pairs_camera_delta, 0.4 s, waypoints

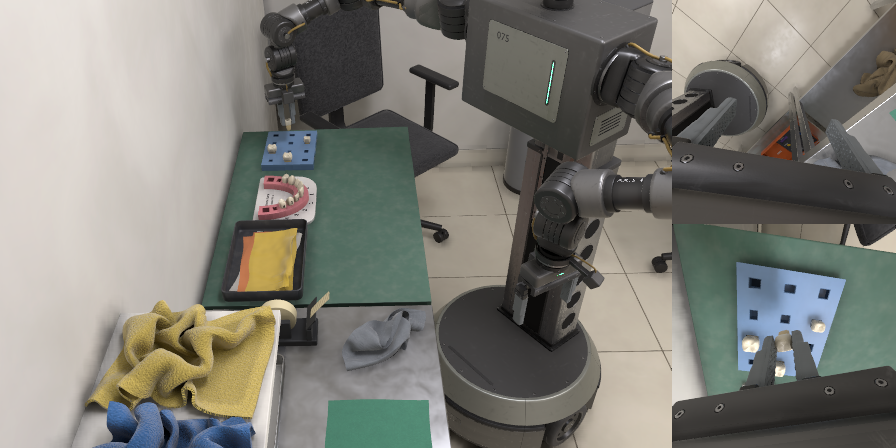R -147 -316 1983, 5 77 63, 94 -24 23, 20. L 405 161 1280, 5 77 63, -89 32 -33, 108. Base. Camera 1096, -5 -78 -63

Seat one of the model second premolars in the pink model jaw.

R: position x=-10 y=+98 z=-118 rotation rx=-1.6 ry=-21.8 rz=-17.8 grip=-20 | L: position x=+0 y=+0 z=+0 | base forward=+0 left=+0 turn_left=+0.0
